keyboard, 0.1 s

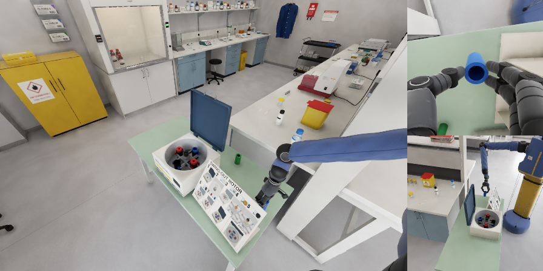R 350 874 467, 1 100 0, -85 0 -52, 34, tips 0 -29 176, 15 28 178, -15 28 178. Base. Head -11 40. Camera 1025, 0 65 76, 100 1 0

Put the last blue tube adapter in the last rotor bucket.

> a14 r8 w14 q2 x15
